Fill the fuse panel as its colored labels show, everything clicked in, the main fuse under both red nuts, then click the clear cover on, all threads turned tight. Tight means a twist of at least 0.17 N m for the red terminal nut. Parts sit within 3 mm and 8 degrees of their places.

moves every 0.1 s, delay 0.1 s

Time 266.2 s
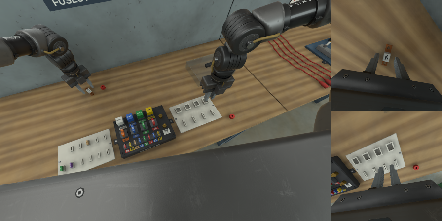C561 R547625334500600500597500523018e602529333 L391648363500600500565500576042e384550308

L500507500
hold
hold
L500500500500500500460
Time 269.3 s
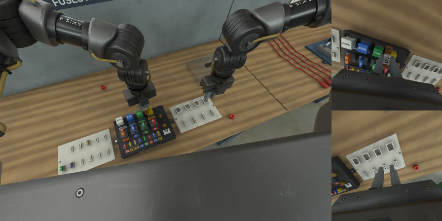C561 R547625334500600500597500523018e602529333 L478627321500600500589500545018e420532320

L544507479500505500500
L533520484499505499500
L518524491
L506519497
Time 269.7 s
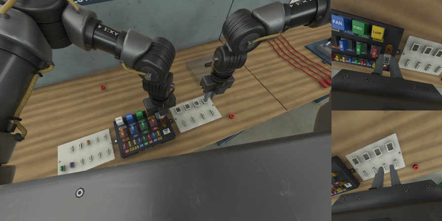C561 R547625334500600500597500523018e601529333 L494631313500600499593500538018e439534321

L500511500501500500500
hold
hold
hold
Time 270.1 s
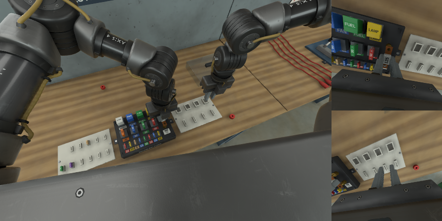C561 R547625334500600500597500523018e602529333 L495635313500600500593500537018e442538322

hold
hold
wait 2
L500501499
L499502499
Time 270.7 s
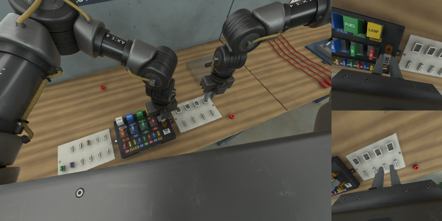C561 R547625334500600500597500523018e602529333 L495635313500600500593500538018e442538322

L499504499
L500505500
L500506500
L500506500
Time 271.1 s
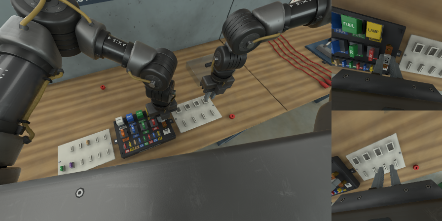C561 R547625334500600500597500523018e602529333 L495637313500600500593500538018e442539322

L500505500
L500504500
hold
L500501499500501500500
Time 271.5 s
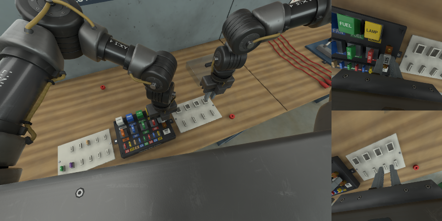C561 R547625334500600500597500523018e602529333 L495639313500600500593500538018e442541322

hold
hold
L500500500500500500513
hold
hold
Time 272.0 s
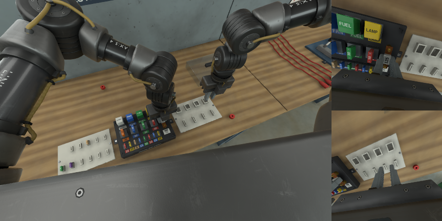C561 R547625334500600500597500523018e602529333 L495639313500600500593500537018e442541322

hold
L499499500
L499492500
L497483502500498500500
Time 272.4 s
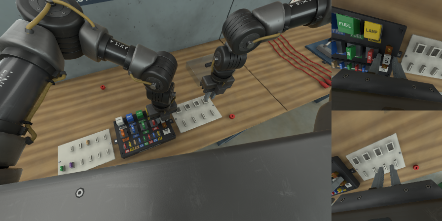C561 R547625334500600500597500523018e602529333 L495639313500600500593500537031e442541322

L488474507500494500500
L478471514500489500500
L468481520500484500500e465483498
L463495524500481500500e463493498
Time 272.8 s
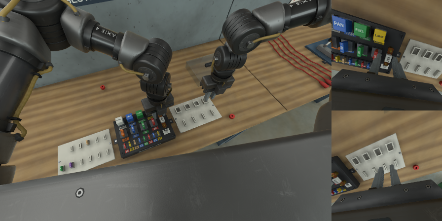C561 R547625334500600500597500523018e601529333 L490629316500600500590500544031e435534322

L460504526499480500500
L461505526499480500500
L461505525500480500500
L461504525501480500515
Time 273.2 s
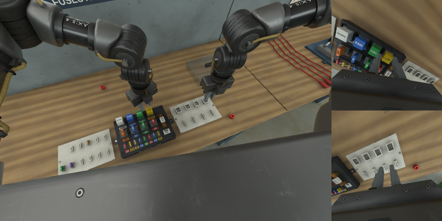C561 R547625334500600500597500523018e602529333 L475629326500600499574500567031e420533320

L461504525501480500500
L462504525500481500500
L462504525500481500500
L461504525500480500500
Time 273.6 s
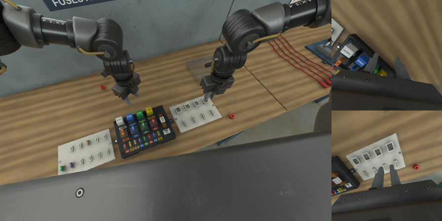C561 R547625334500600500597500523018e602529333 L458631337500600500552500586046e406536318

L461504525500480500500e481502493
L461504525500480501500
L461504525501480501500
L461505525500480500500
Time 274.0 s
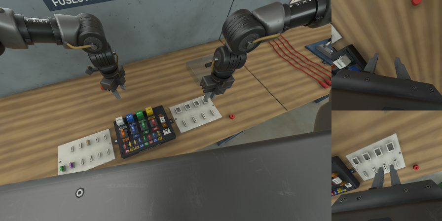C561 R547625334500600500597500523018e602529333 L442633347500600500526500597046e398537315

L461505526500480500500
L461504526500480500500
L461504525501480501500
L461505525501481500500
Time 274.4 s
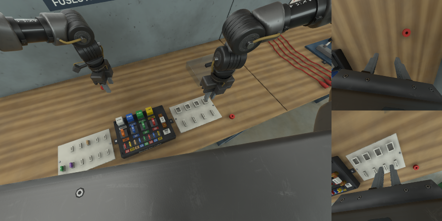C561 R547625334500600500597500523018e602529333 L426635358500600499497501600046e393540313

L465507523501482500500
L469511520500484500500
L481515512500490501500
L493515505
